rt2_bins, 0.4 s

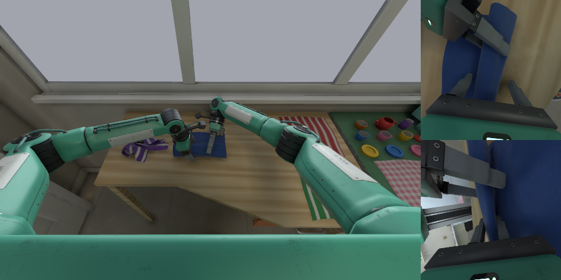R 557 5 767, -77 25 -59, 61 0 -80, 25. L 558 79 771, 8 -26 -96, -100 -1 -8, 85. Base. Head 0 52. Camera 131 1 1395, 61 0 -79, 0 -100 0

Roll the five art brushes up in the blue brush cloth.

0 128 128 128 128 128 128 205 127 121 127 130 107 128 58 128 128 128 128 128
